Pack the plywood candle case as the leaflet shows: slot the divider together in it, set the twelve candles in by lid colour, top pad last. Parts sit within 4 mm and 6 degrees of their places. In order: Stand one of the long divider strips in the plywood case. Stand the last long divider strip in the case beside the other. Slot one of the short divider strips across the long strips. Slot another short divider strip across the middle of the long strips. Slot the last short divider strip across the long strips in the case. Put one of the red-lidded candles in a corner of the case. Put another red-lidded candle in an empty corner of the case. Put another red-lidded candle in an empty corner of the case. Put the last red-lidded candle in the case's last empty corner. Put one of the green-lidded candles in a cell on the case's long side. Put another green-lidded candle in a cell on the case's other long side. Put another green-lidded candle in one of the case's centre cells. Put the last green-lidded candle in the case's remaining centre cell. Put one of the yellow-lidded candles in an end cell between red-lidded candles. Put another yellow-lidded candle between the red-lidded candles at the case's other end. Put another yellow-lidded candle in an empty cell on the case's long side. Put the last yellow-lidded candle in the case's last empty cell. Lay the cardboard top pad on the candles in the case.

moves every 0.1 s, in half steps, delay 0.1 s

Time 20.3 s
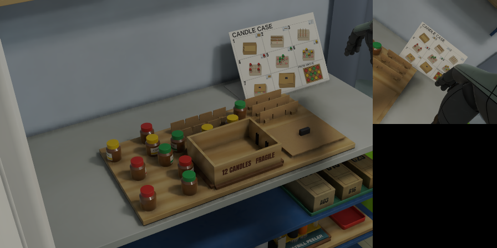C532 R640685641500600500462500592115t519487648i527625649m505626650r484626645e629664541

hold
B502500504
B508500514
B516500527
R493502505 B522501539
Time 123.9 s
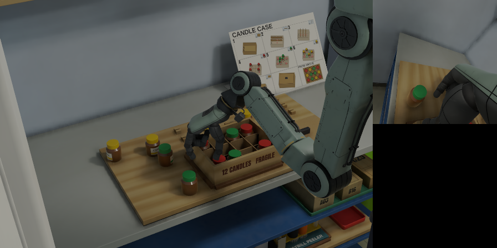C532 R499722561500600494401501515032t519521649i520592650m508553589r486549580e577696500

R460518473
R481520488503500502500
R495514497
hold
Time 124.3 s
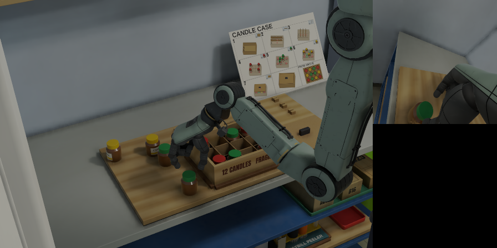C532 R490725554501600500401501516032t519521649i520592650m508553589r486549580e577696497

hold
hold
R499508502t500502500i500498500
R498518503t500503500i500497500r500500499
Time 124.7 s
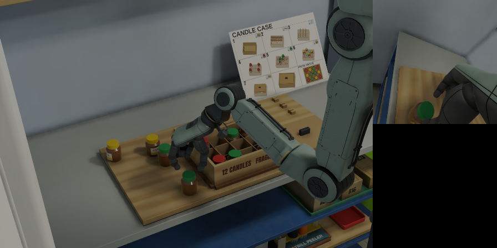C532 R490726554500600500401500516032t519521649i520592650m508553589r486549580e577696497

R498526503499502502500t501508499i501492499m500500498r500500498
R499528502t500502500i500498500m500500501r500499500
R500524500t500504500i500496500r500500501
R500518500i500497501r500500501
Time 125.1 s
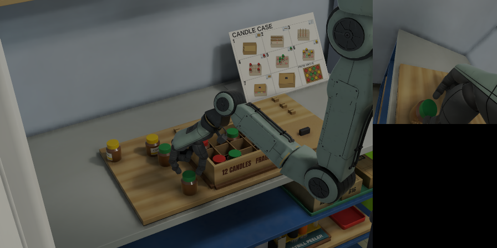C532 R489731555500600499401500516024t520526648i520586650m508553588r486549579e578696496

R501512498t500503500i500496500
R500506500t500498500i500495500
R500502500t500501500
Rt500508499i501491498m500500498r500500498
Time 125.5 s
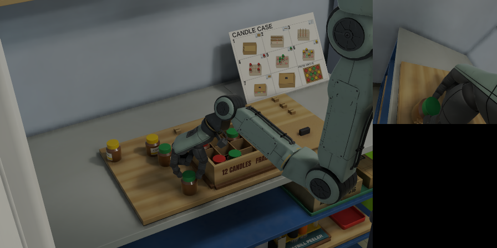C532 R489734555500600500401500516023t520527649i520584650m508553590r486549580e579696495

Rt501511498i502489497m500499496r500500496
Rt501511498
R500498500t501512498i502488498m500500496r500500496
R500486500m500500496r500500497
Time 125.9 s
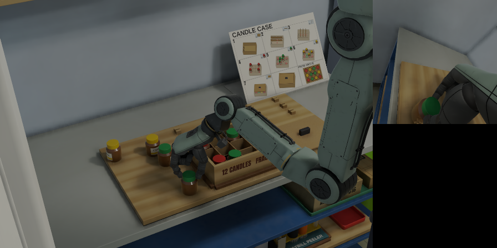C532 R489734555500600500401500516020t520528648i521582650m508552586r486549576e579696495

R500470500m500500496r500500497
R502440501t501514497i501486496m500500496r500501497
R504416505t501515497m500500496r500501497
R516410520500502500500i502485496m500500496r500501497
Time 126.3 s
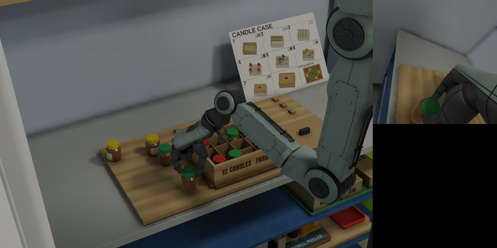C532 R490727555499600500401499516020t520528649i521582650m508552582r486549573e578696496

R531420536500506500500m500500496r500501497
R552446561498508499500m500501497r500501497
R569472581499510497500r500501498
R579490592499512497500
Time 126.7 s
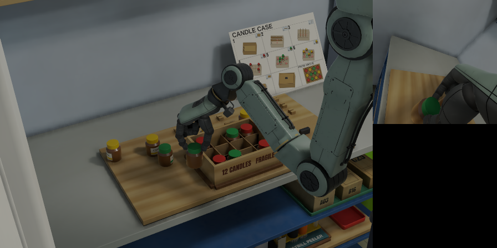C532 R496711563499600500402499520020t520528649i520581650m508553577r486550569e574695502

R581500593500514500500
R574502585500512500500
R564500571501510498500
R545500549502508497500
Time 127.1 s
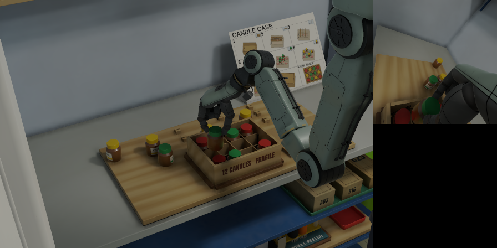C532 R513710582498600499404499529021t519528649i520581650m508553576r486551568e575694509

R526500530501506498500
R512500515
hold
R500498500501500498500
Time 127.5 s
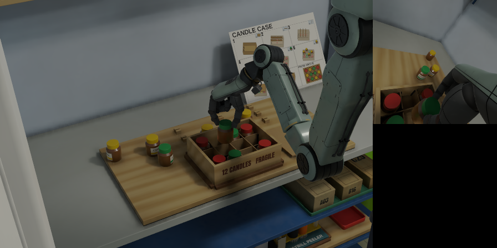C532 R520710590499600500406499533021t519528649i520581650m508553576r486551568e575694513

hold
R500500500t502516497m500501499r500501499
R500510500498500499500
R499520502497500498500
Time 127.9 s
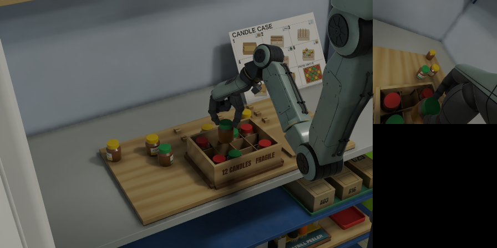C532 R520710590500600500406500533021t519528649i520581650m508554576r486551568e575694513

R499532502
R500542500
R501548498
R501546498500500500500
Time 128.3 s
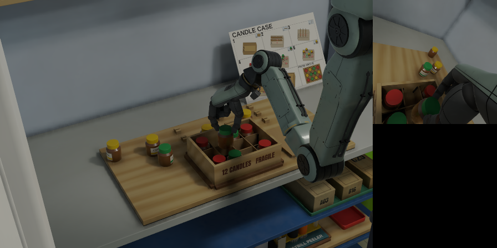C532 R520717590501600498406501533021t520528649i520581650m508554575r486552567e576694511

R500546500
R499546502
R500538500
R501526498t501512498i501489498
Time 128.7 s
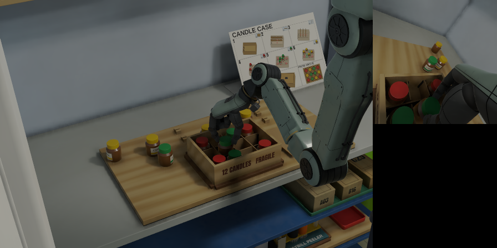C532 R520728590501600498406502533021t520528649i520581650m508554575r486552567e577695508

R500514500t500504499i500496499
R500504500t500499500i500501500
hold
Rt500499500
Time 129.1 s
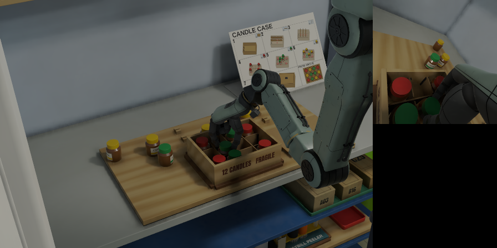C532 R520732590501600498406501533023t520527649i520582650m508554575r486552567e577695507

Ri500501500
Rt500497500i500503500
Rt500496500i500504500
hold
Rt500499500m500499506r500498505
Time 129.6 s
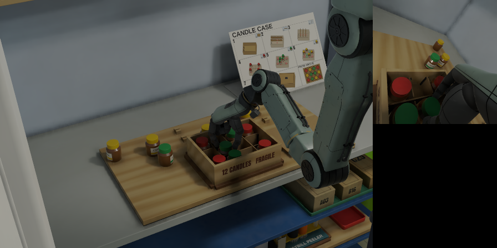C532 R520732590501600498406501533027t519524649i520586650m508554575r486552567e577695507

R500488500t500501500i499501500m500497509r500496508
R500474500t500501500i499502500m500499510r500497508
R490458501t500498500i499504500m499500507r500499507
R476452501i500504500m499501505r500500505
